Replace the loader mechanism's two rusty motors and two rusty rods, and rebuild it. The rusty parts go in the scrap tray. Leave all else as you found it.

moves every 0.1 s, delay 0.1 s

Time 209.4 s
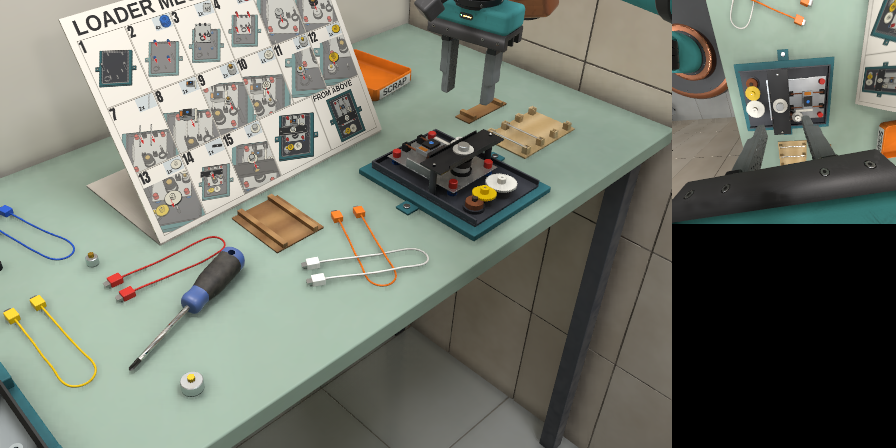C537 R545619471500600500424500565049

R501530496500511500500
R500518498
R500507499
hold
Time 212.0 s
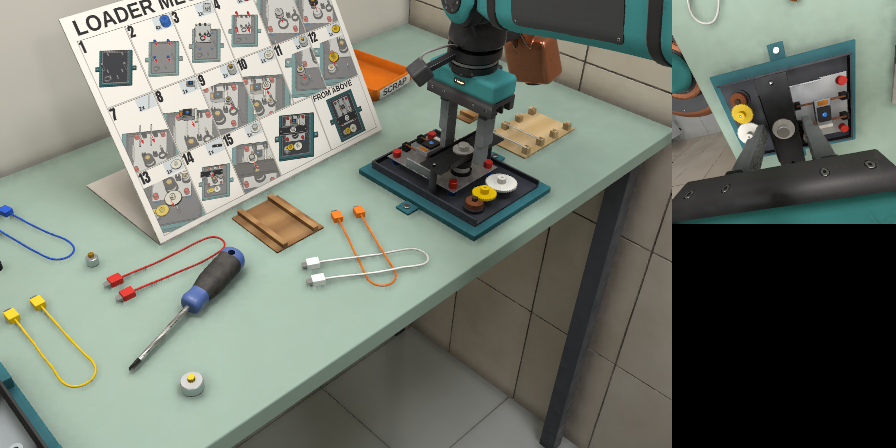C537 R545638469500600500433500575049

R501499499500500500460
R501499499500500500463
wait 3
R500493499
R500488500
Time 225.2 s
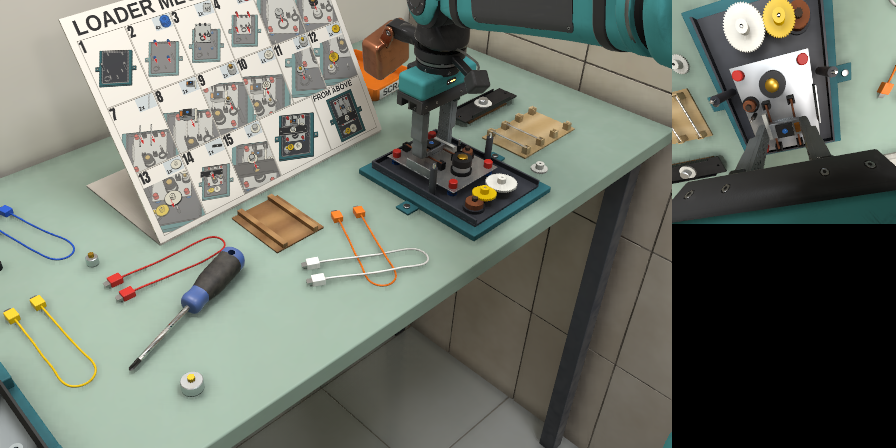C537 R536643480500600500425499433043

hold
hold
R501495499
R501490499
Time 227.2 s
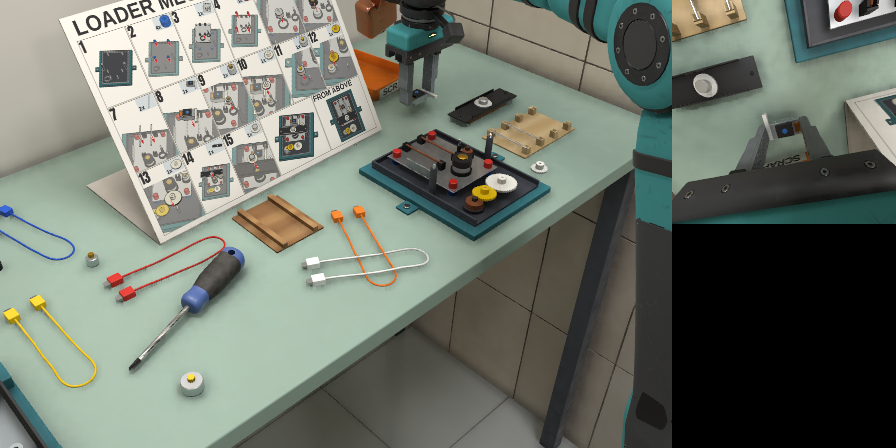C537 R534647526500600499425500433043

hold
R500501499
hold
hold
R501500499500500500514
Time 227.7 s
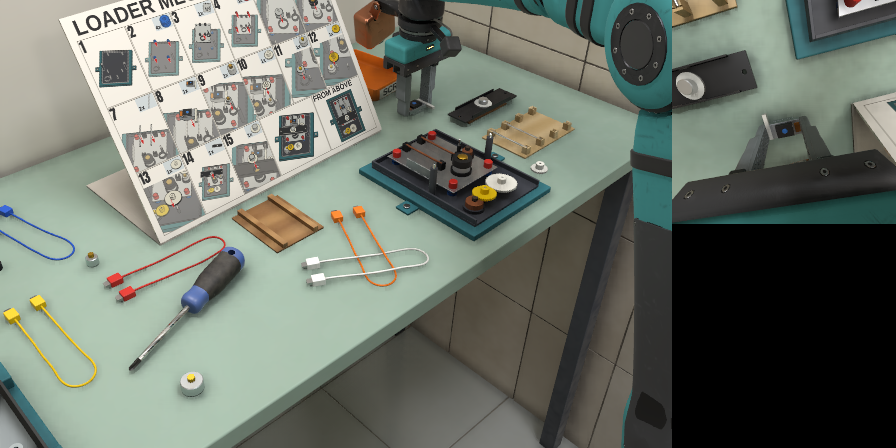C537 R534651526500600500425500433043

R501500499500500500509
hold
hold
hold
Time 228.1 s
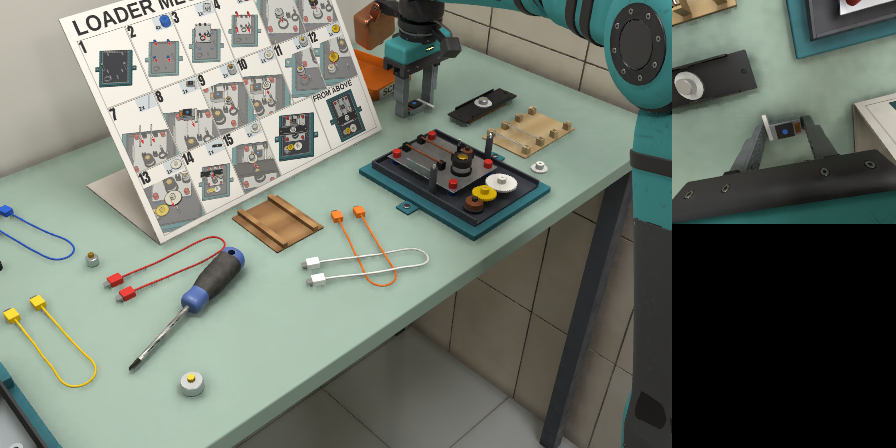C537 R534651526500600500425500433052

hold
R501488498
R503478497
R511468488
R522466478500500500461
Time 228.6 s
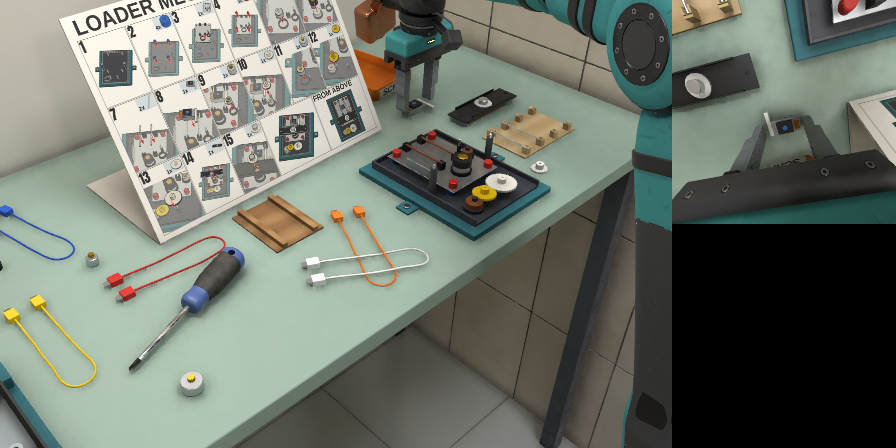C537 R534647525500600500425500433052

R531469465
R535475456
R530481447
R520486441
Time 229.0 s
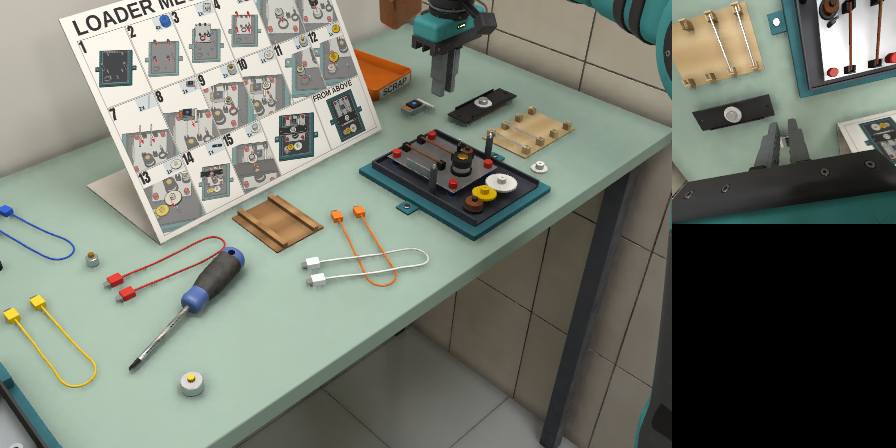C537 R546636510500600500425500433013

R504491439
R489495439
R474499444500500500500
R465503450
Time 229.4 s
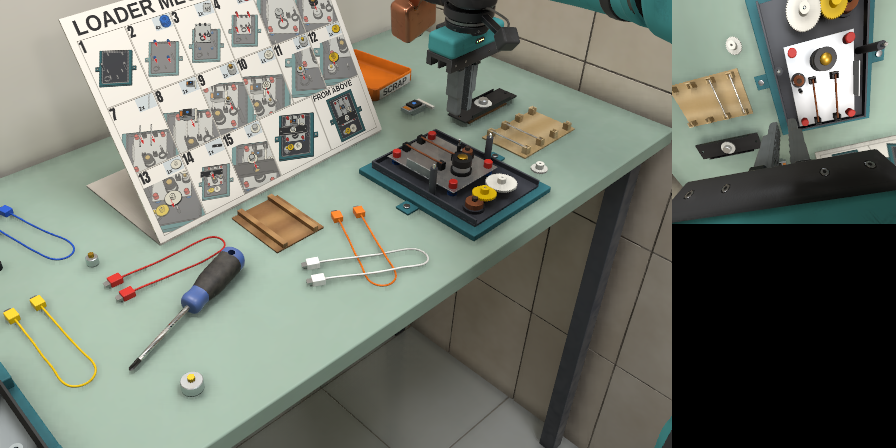C537 R544634489500600500425500433013

R464508461
R470511472
R482511485
R492510493
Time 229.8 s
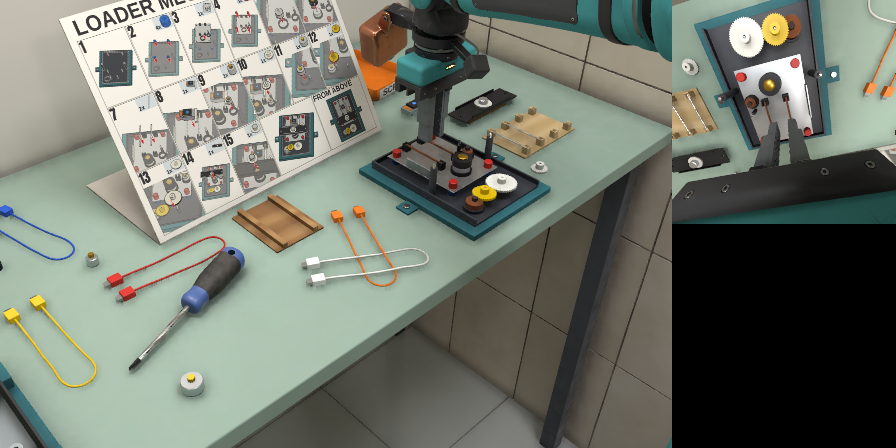C537 R533638478500600500425500433013

hold
R500502499
hold
hold
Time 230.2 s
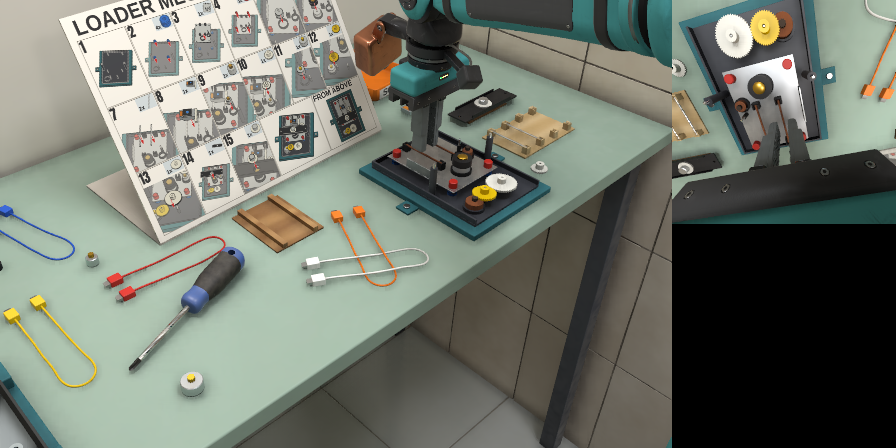C537 R533640477500600500425500433013

hold
R501503500
R501507500
R500509500500499500500
R500508499
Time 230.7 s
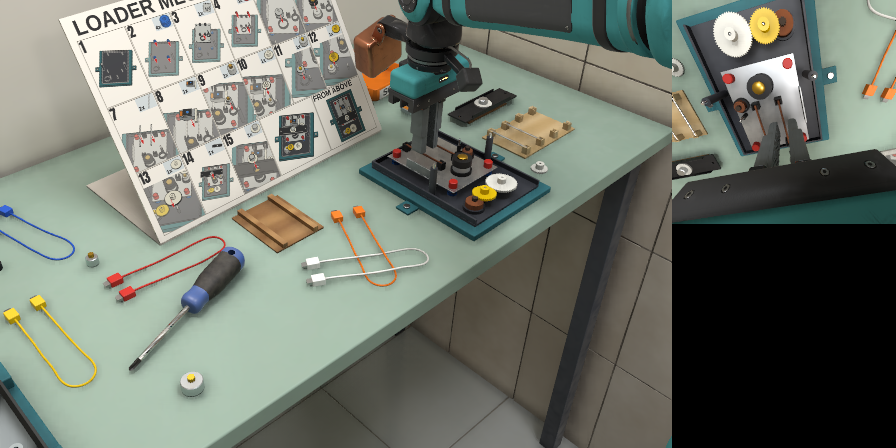C537 R533641477500600500425500433013

hold
hold
R501499499
R501499499501500500487
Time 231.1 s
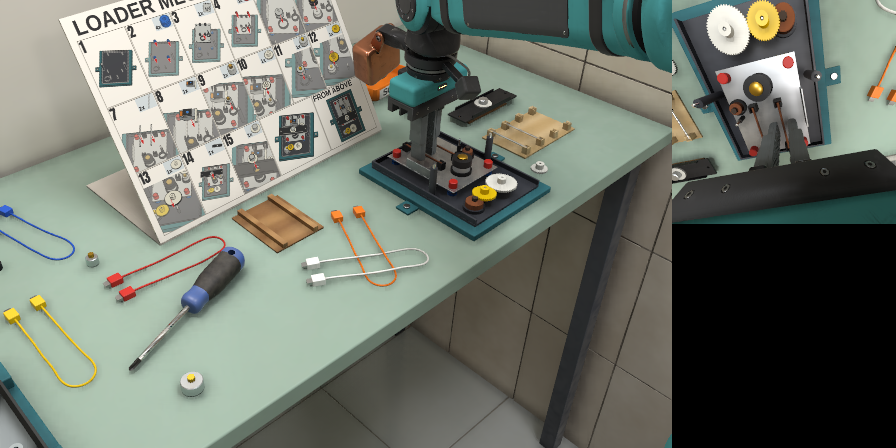C537 R533643477500600500426500433013

hold
hold
hold
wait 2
R501494499
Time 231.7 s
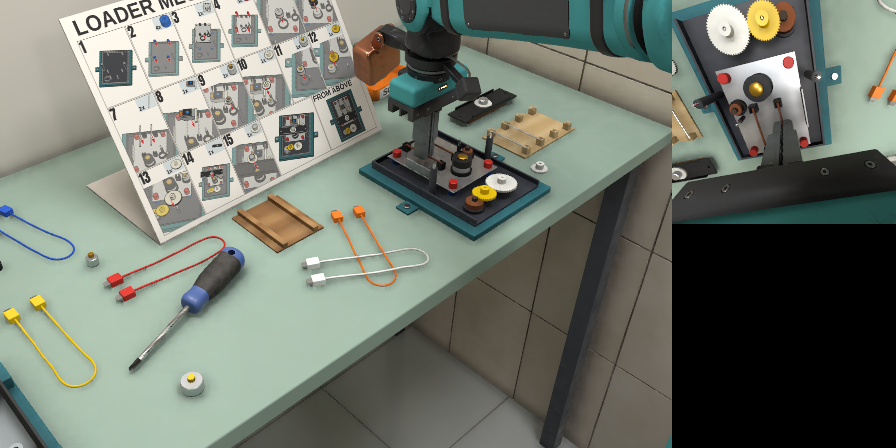C537 R533644477500600500426500433002

R501490500500501501500
R503485505500506501500
R505485512500513500500
R508487521500518500500
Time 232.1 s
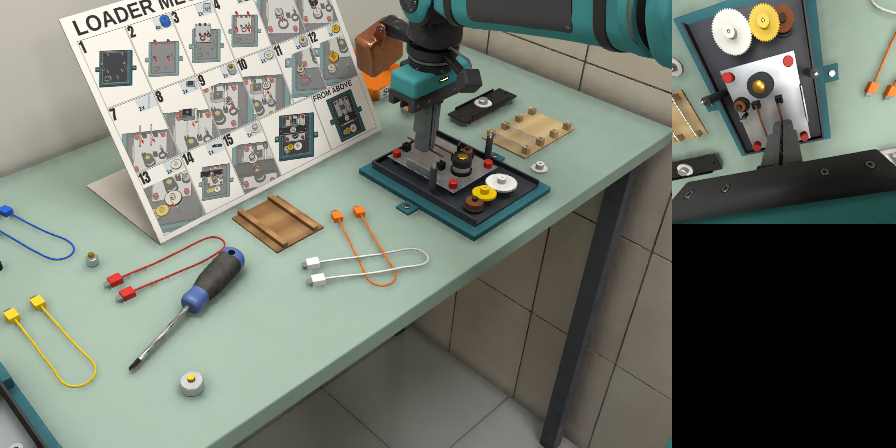C537 R533640479499600500422500438002

R509489527500520500500
R510492530500520500500
R509493530500520500500
R509495531500521499500
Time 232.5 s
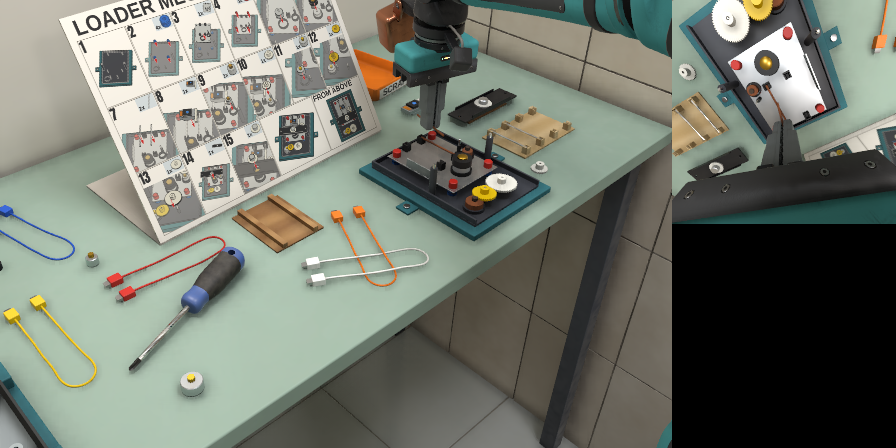C537 R536637489499600500410499457002

R508495531500521499500
R508496531500521500500
R507496531501520500500
R506496531501520500500
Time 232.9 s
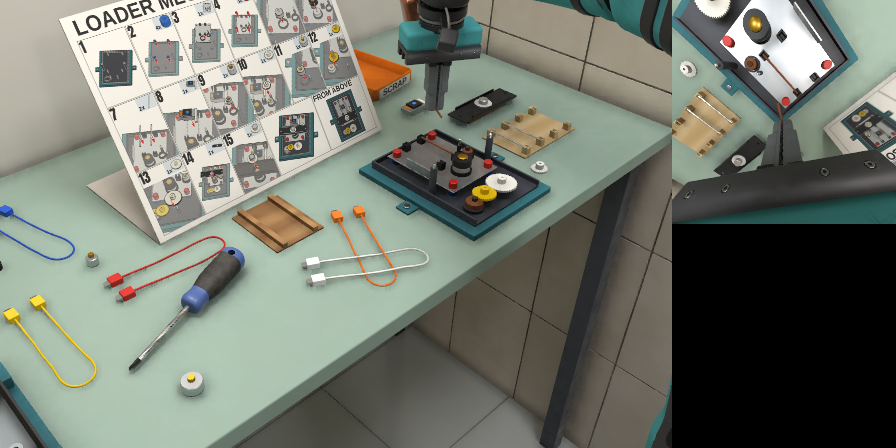C537 R539636500500600500402500482002

R505496532501520500500
R505497532500520500500
R504498532500521500500
R502498532500521500500
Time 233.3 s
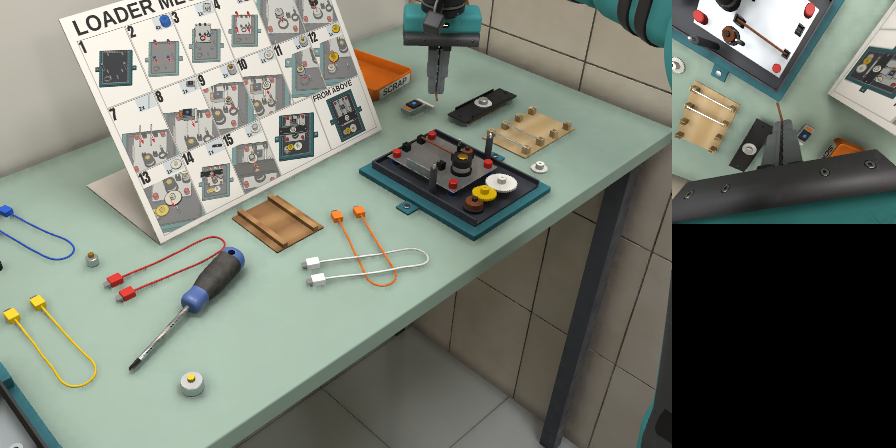C537 R540635512500600500400500508002

R500498532500521500500
R499498531501520500500
R497499531501520499500
R495500531500520500500
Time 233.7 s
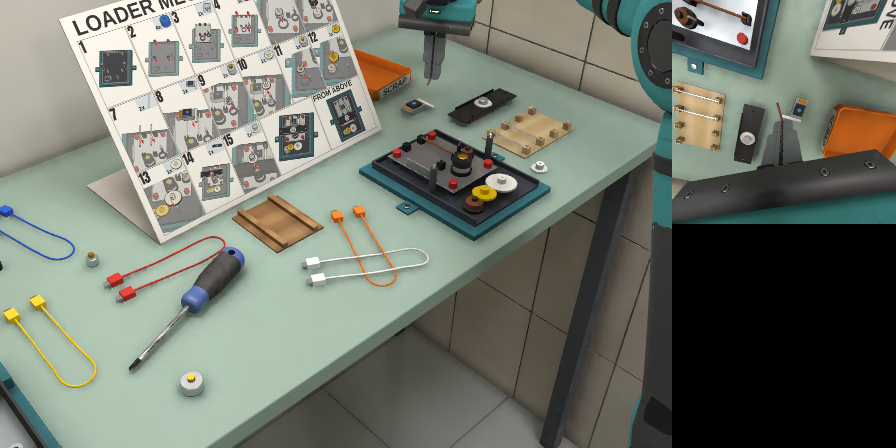C537 R540635524500600500406500534002

R493500531500521500500
R491501531500521500500
R488501529501520500500
R485502528500520500500
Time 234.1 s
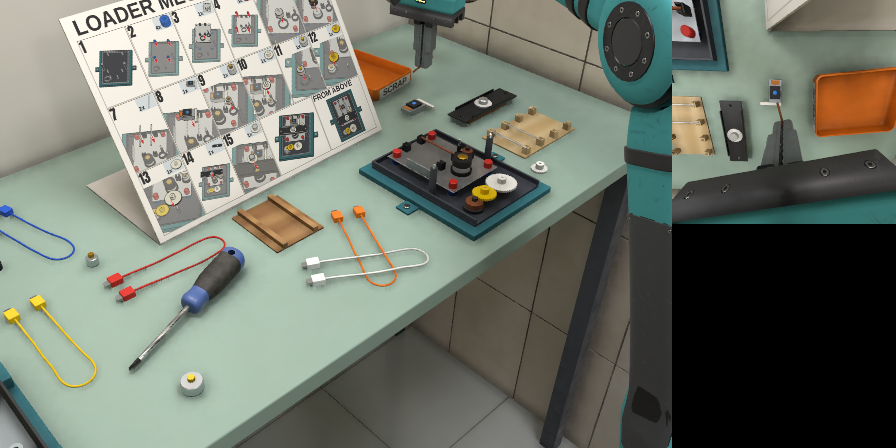C537 R536635537500600500420500560002

R483503526500520500500
R480504524500521500500
R478505522501521500500
R477507519501521500500
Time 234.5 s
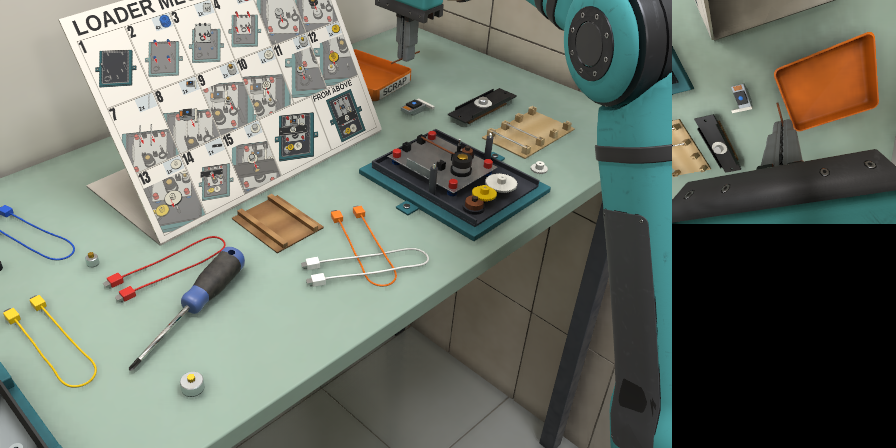C537 R529637546500600500438500579002

R476509517500520500500
R476513514500520500500
R478517511500519501500
R485521506500515501500
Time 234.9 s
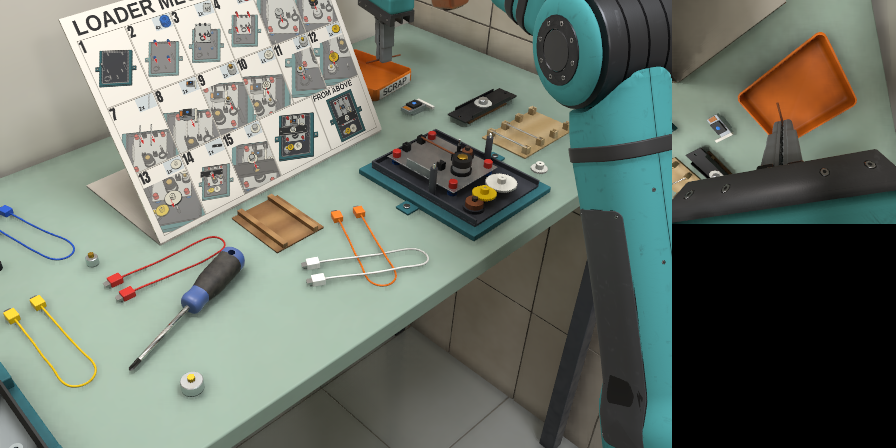C537 R520642552501600500460500592002

R493523502500509501500
R498519500500504500500
R500511499
R500504498
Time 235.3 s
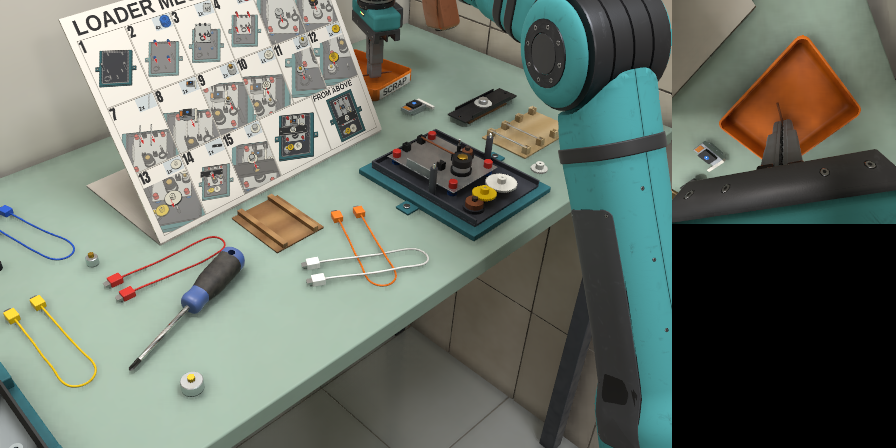C537 R518650553500600500468500595002

hold
hold
hold
R501499499501500500515
R501499499501500500511
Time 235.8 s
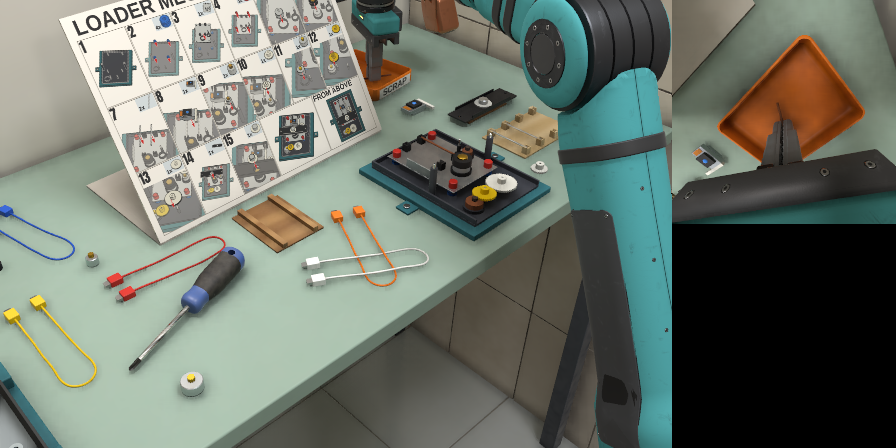C537 R518650553500600500468500595002

R501498499
hold
hold
hold
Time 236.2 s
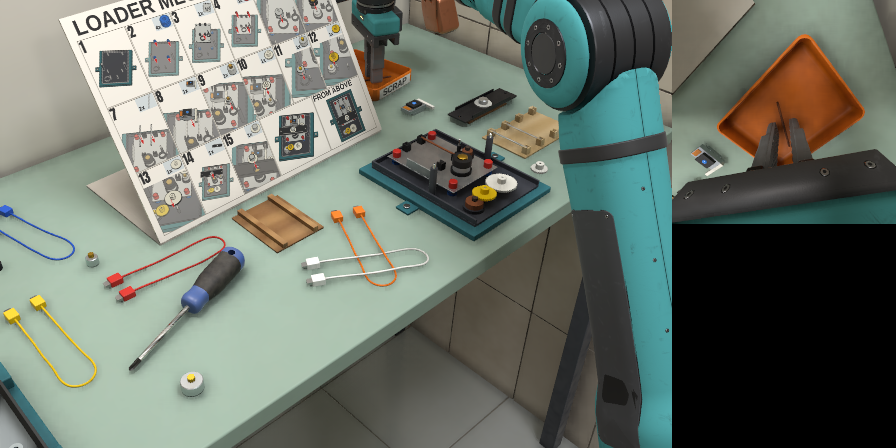C537 R518650553500600501468500595017

hold
hold
hold
R501489499
R501480498500499500500
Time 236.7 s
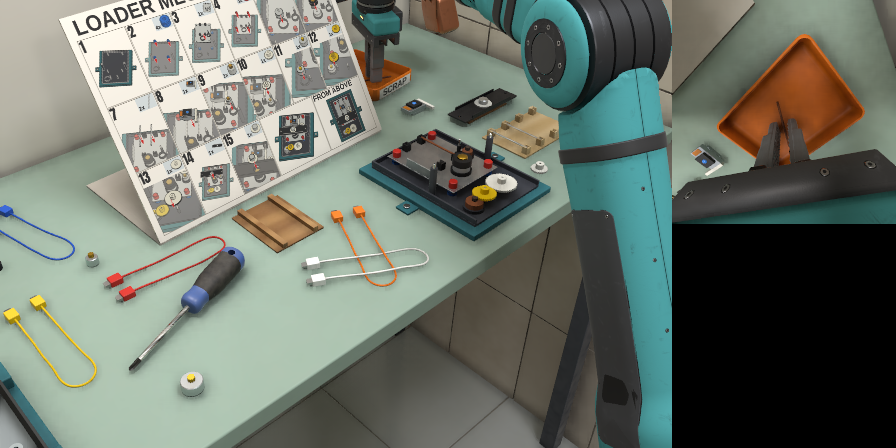C537 R518650553501600500468500595013

R506474495500493500500
R511476491500487500500
R517482487500482500500
R520487483500480500500
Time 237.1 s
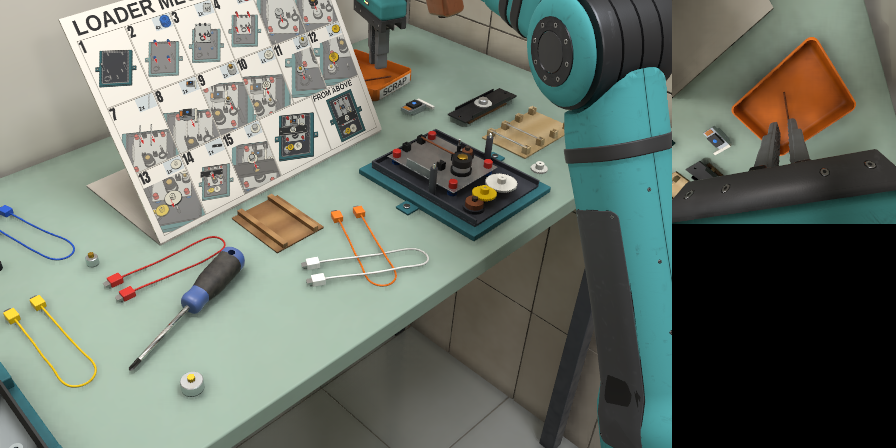C537 R520642551500600501458500591013

R522490481500479500500
R523491480500479500500
R523493480500479500500
R522494480500479500500
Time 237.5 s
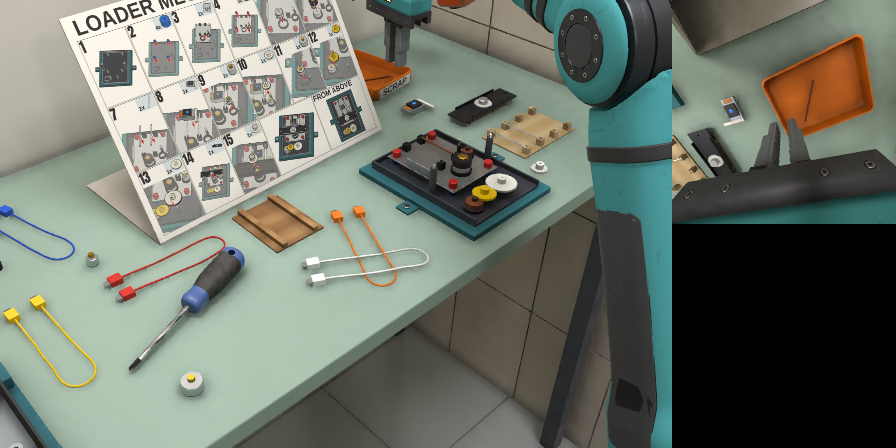C537 R528639545500600501436500577013

R522495479500479500500
R522495479500480500500
R522496479500480500500
R522496479500479500500
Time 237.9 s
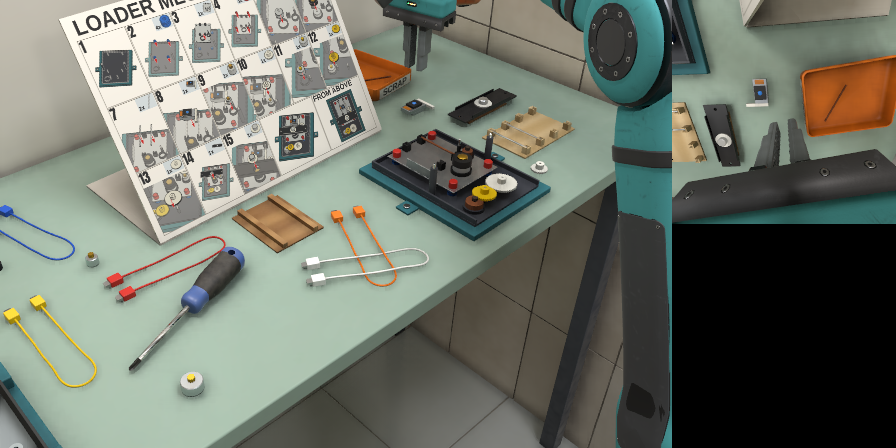C537 R536638538500600500418500557013

R521497478500479500500
R521497477500479500500
R521497477500480500500
R521498477500479500500
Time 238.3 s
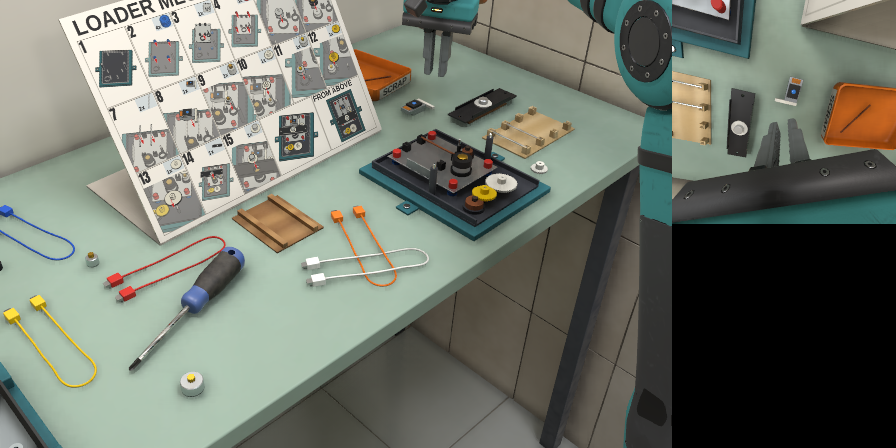C537 R543637530500600500406500534013

R520498477500479500500
R519499476500479500500
R519499476500480500500
R520500476500480500500
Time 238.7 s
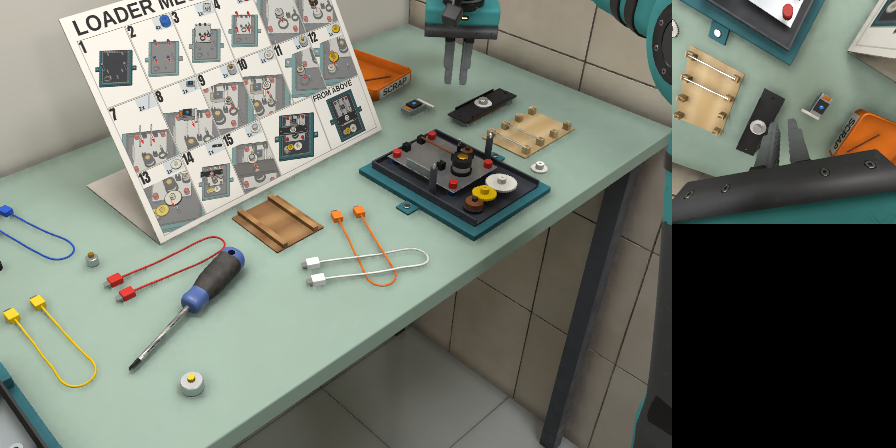C537 R550637522500600500400500508013

R519499476500479500500
R518500476500479500500
R518500475500479500500
R518502475500480500500
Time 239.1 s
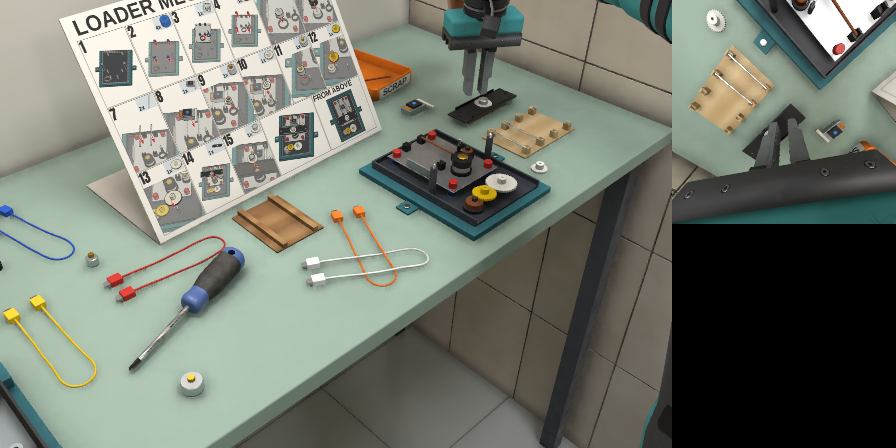C537 R557638514500600500402500481013

R518502475500480500500
R517503475500479500500
R516503475500479500500
R515506475500479500500
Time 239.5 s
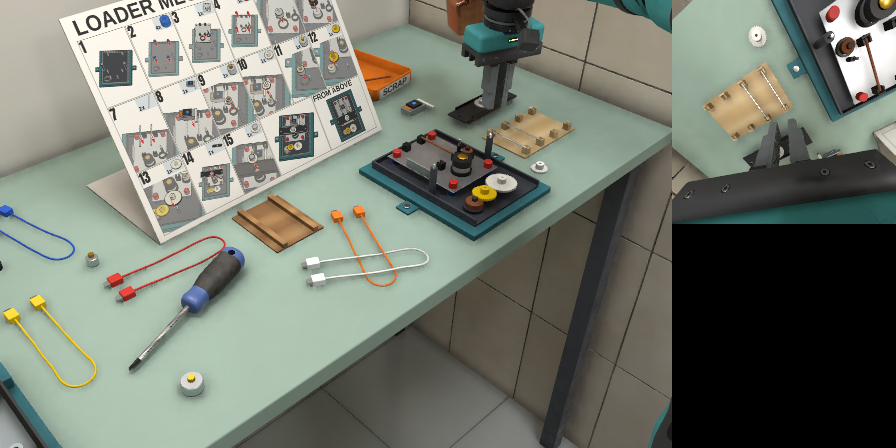C537 R563639505500600500410500456013

R514509477500480500500
R512512481500481500500
R508512487500487500500
R504510493
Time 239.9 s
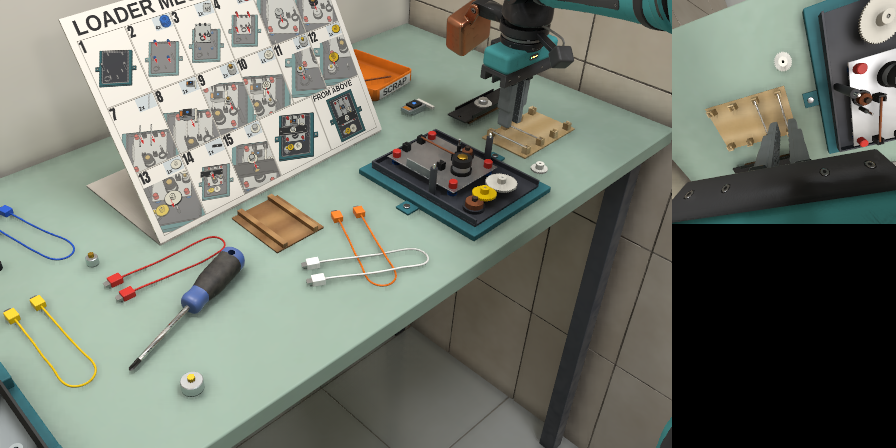C537 R568643497499600500425500434013

R501506498
hold
R500499499500500500500
hold
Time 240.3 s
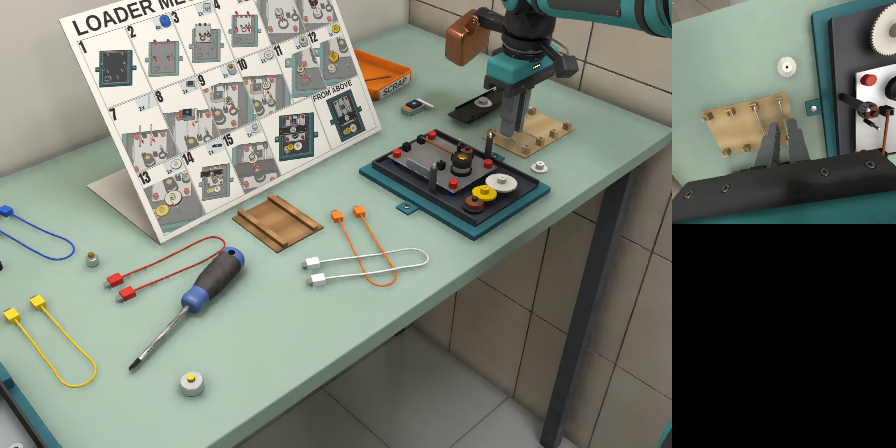C537 R568645497500600500426500433013

hold
R500504500
R500509500
R500511500500500499500
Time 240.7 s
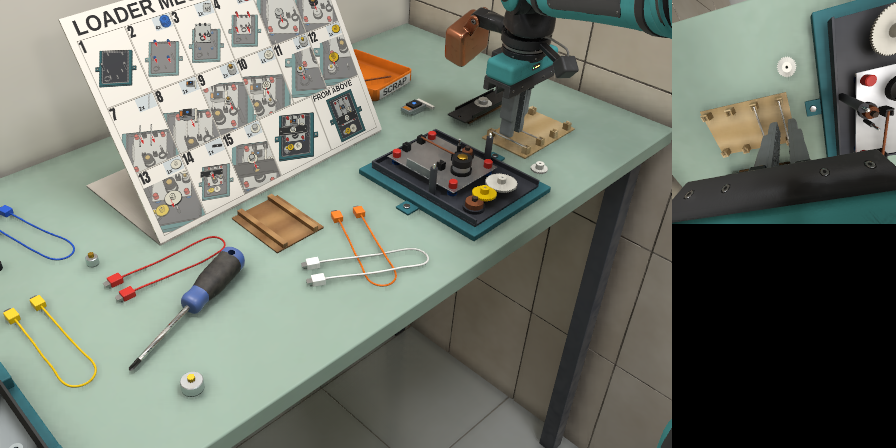C537 R568646497500600500426500433013

R500508499
R500504499
R500502499
hold
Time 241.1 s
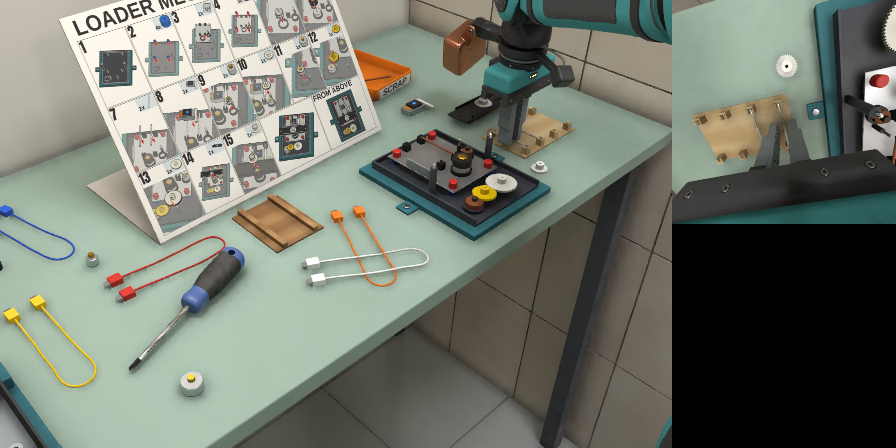C537 R568649497500600500426500433013

R500499499500500500487
hold
hold
R501499499
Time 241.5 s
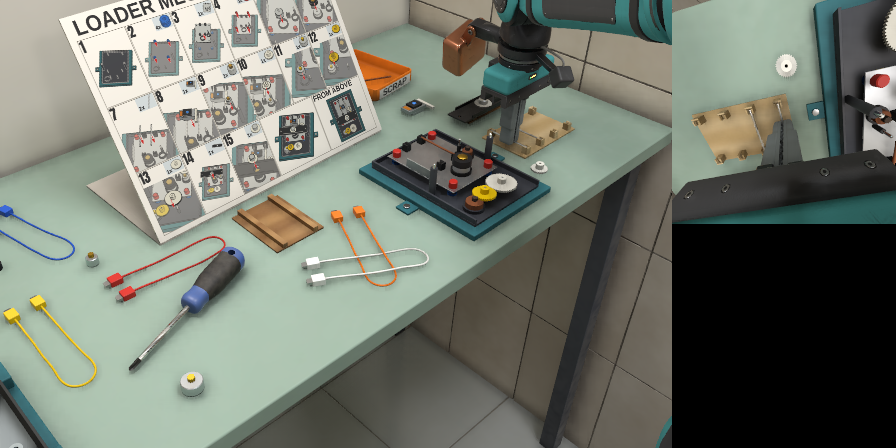C537 R568649497501600500426500433002

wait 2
R500494499
R500489499
R496477497
R490469494
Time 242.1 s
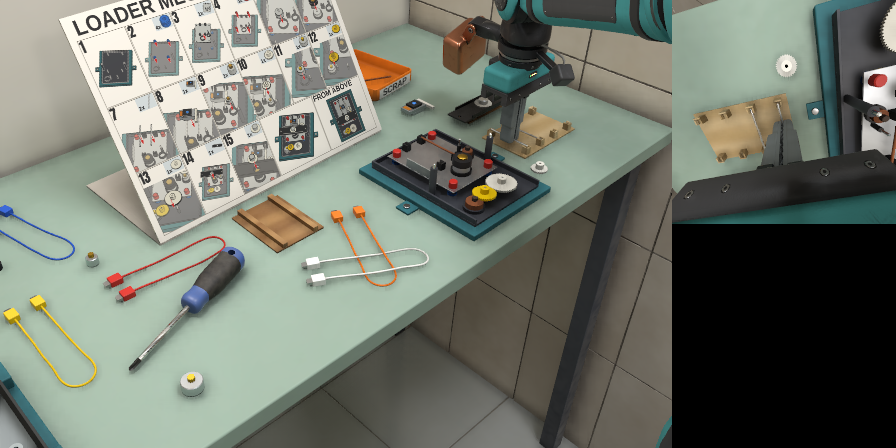C537 R568648497501600500426500433002

R477463486
R464465478
R452472472
R446483469
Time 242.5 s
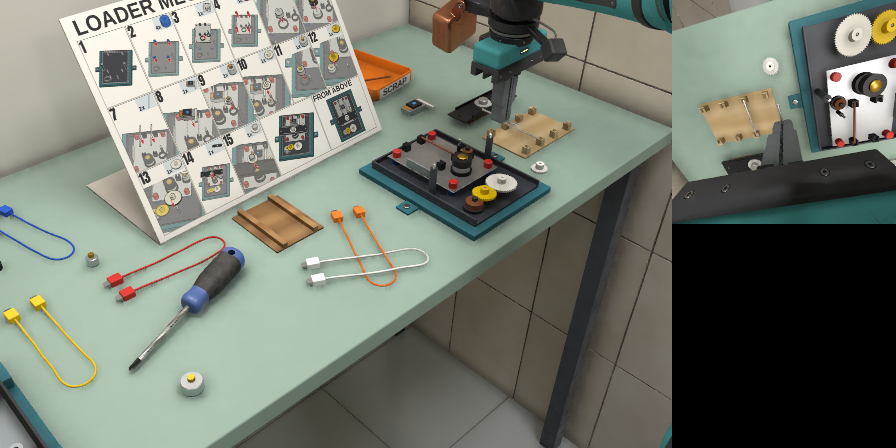C537 R559635492501600500426501433002

R443495469
R445503469
R456513475
R469519482
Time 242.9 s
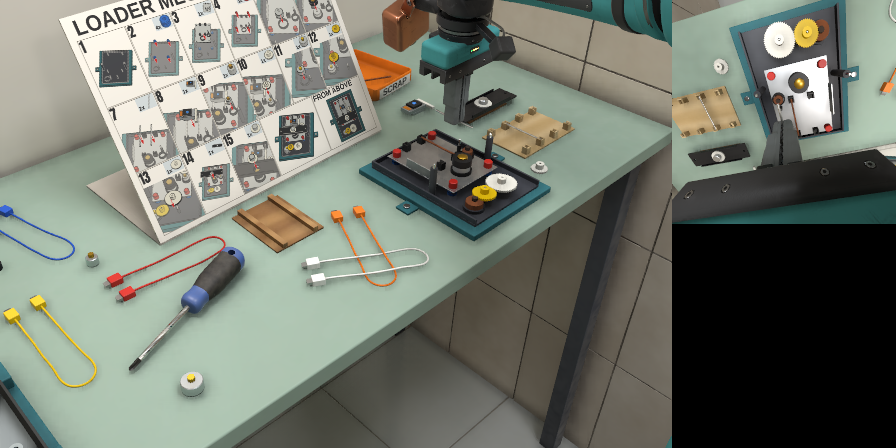C537 R539634481501600500426501433002

R484518490
R494512495
R499505498500500501500
hold
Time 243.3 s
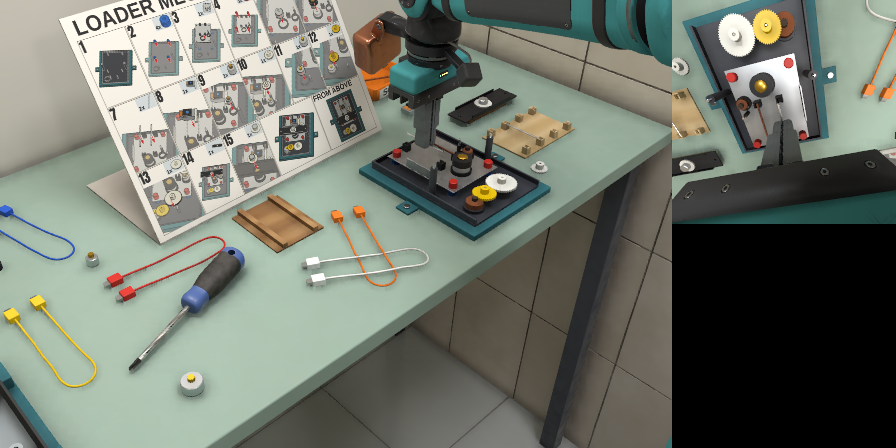C537 R533639478501600500426501433002

hold
hold
R501502499
R501505499
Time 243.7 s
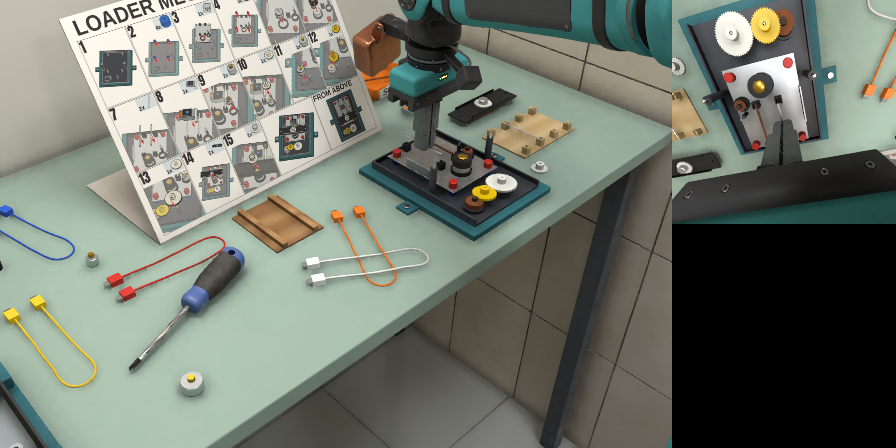C537 R533640478500600500426500433002

R501507499
R501506498
R501505498
R501504499
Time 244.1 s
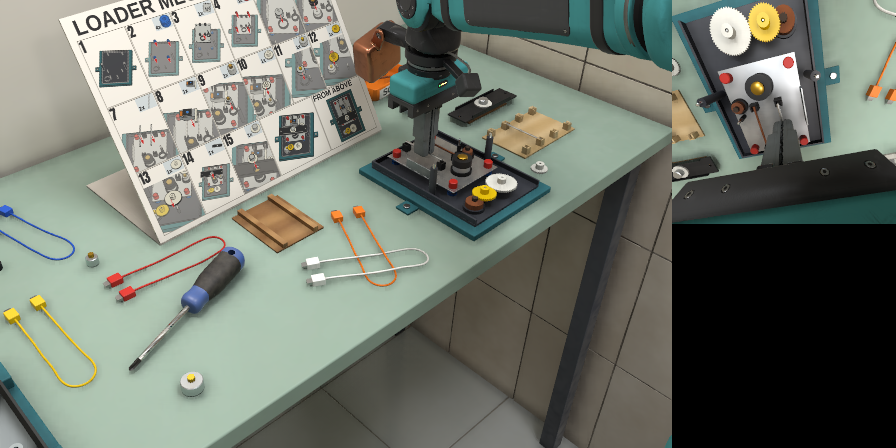C537 R533643477500600500426500433002

R500502499
hold
hold
R501499499
hold
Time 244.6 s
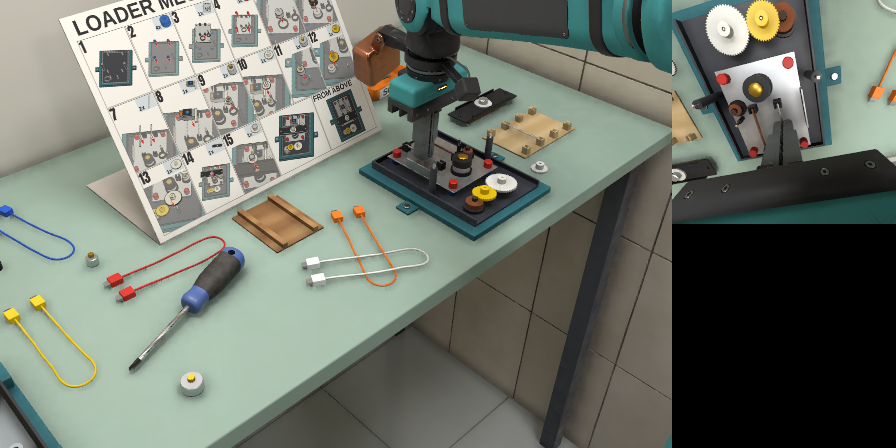C537 R533644477500600500426500433002

R501499499500500500515
R501499499500500500511
hold
hold
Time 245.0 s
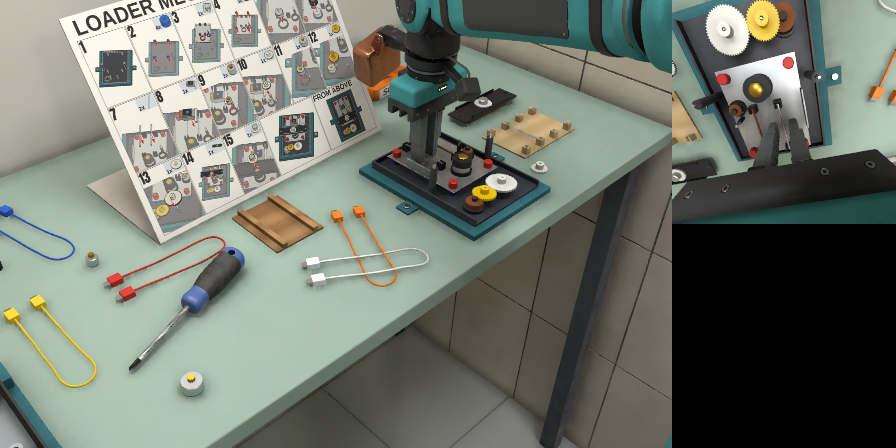C537 R533644477500600500426500433013

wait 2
R501492499
R502485500
R507478505
R513478510
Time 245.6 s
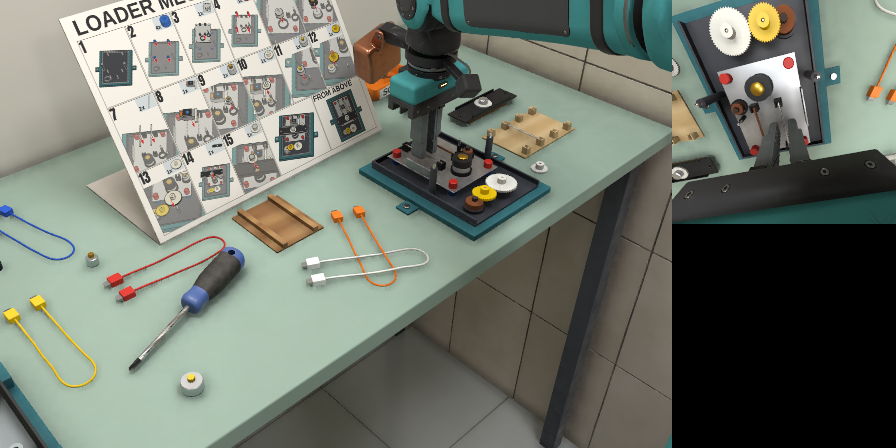C537 R533641478500600500426500433013

R516487513
R515498512
R510506507
R505508503
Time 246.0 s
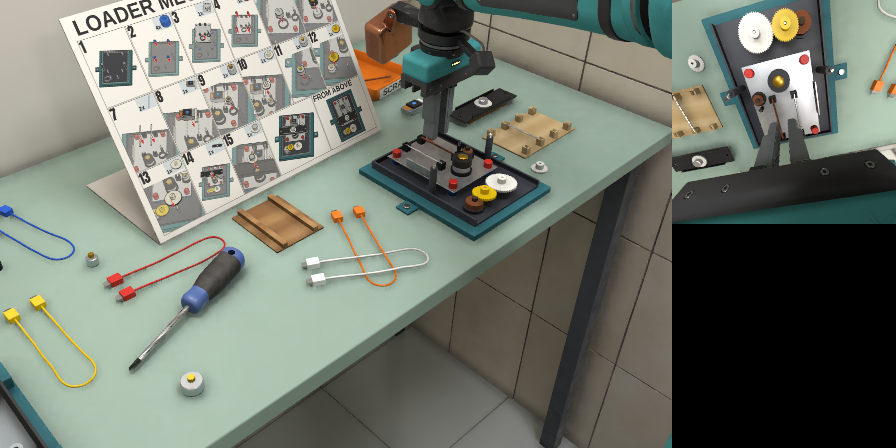C537 R538637482500600500426500433013

hold
hold
hold
R501499499
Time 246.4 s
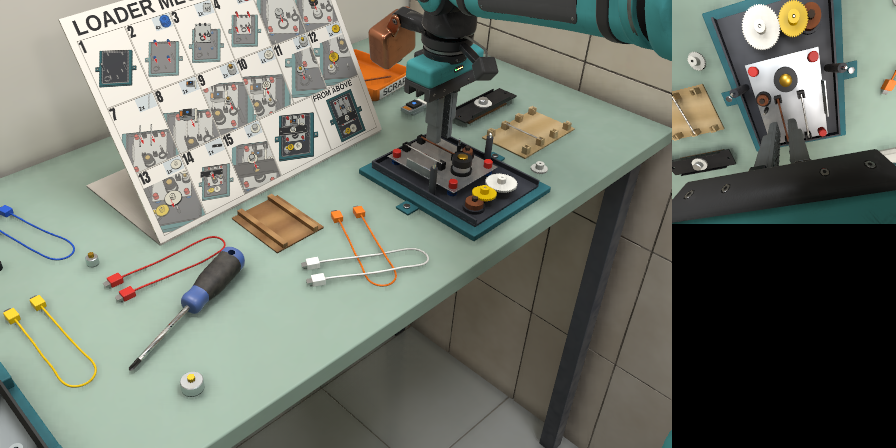C537 R539639483500600500426500433013

hold
R501500499
R501504499
R501508499501500501500
R501510499
R501508499
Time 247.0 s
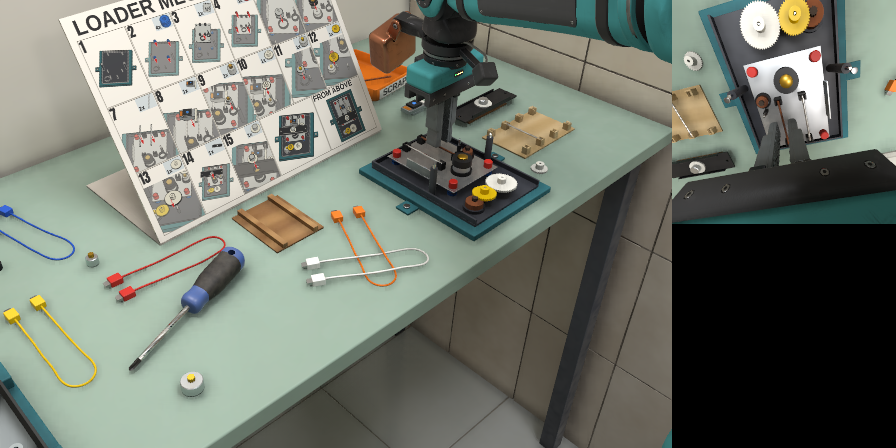C537 R539642483500600500426500433013

hold
R501501499
hold
R501499499500500500487
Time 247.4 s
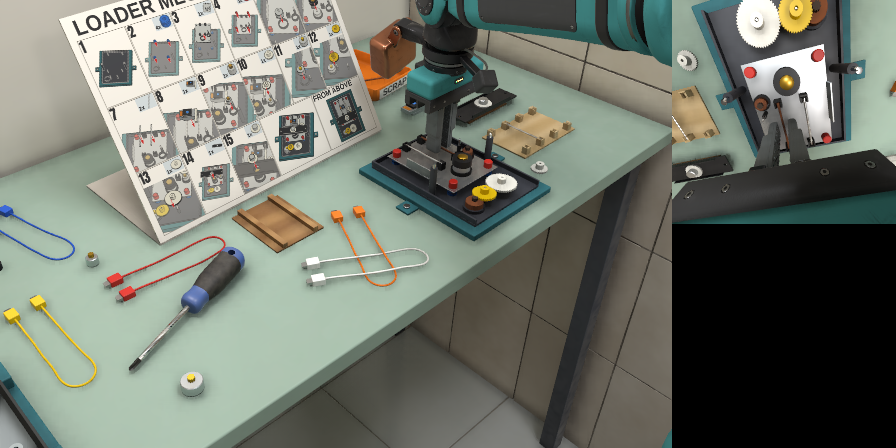C537 R539644483500600500426500433013

hold
hold
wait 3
R500495499
R500489499
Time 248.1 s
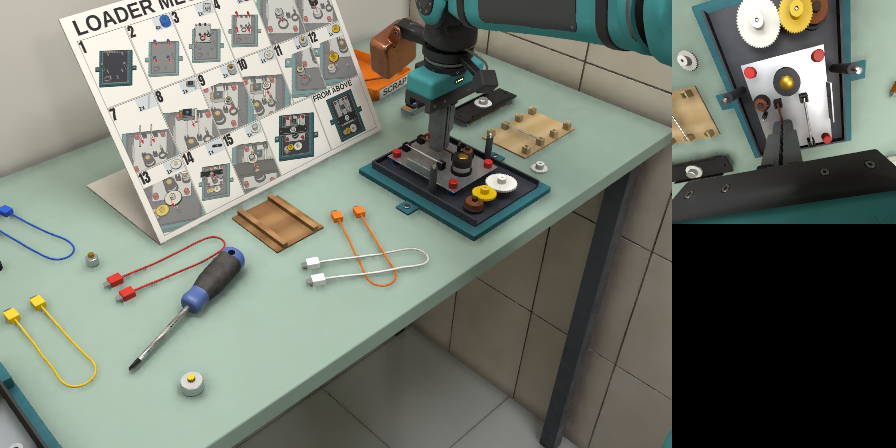C537 R539644483500600500426500433002

R501482499500502500500
R502477501500504500500
R504477510500510500500
R505481521500516500500
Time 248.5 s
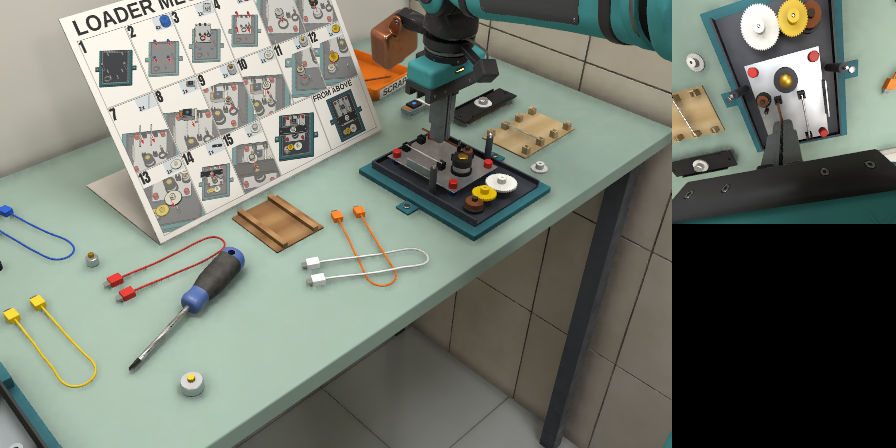C537 R539638483500600500424500435002

R507487530500521500500
R507491533500522500500
R507493534500521500500
R506494534500521500500
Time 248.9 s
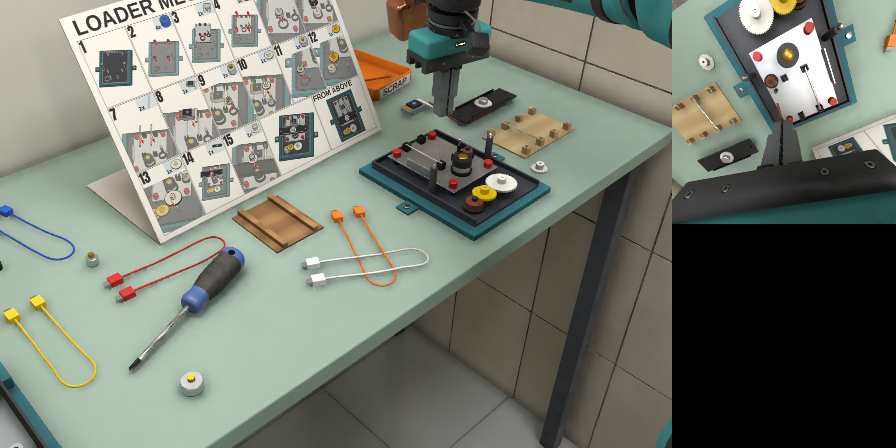C537 R541633494499600500410499457002

R506495535501521499500
R505496535501522499500
R503496535501521500500
R502497535500521500500
